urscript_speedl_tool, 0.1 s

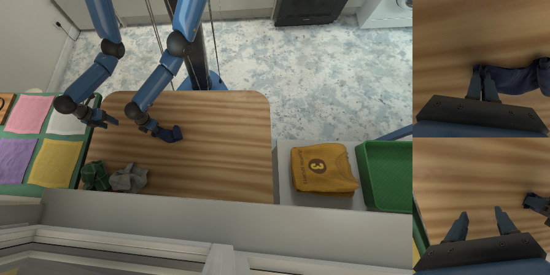R -581 798 360, 21 98 3, 97 -21 13, 60. L -379 874 346, 0 100 0, 91 0 -41, 10. Base. Camera 1028, -11 94 32, 99 12 0

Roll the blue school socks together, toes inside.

speedl(in_tool([0.000, 0.000, 0.000, 0.00, 0.00, 0.00]), a=5) # right
rq_move(92) # right
speedl(in_tool([-0.004, 0.015, -0.001, 0.02, -0.03, 0.00]), a=5) # left
rq_move(236) # left
set_base([0.000, 0.000, 0.00])
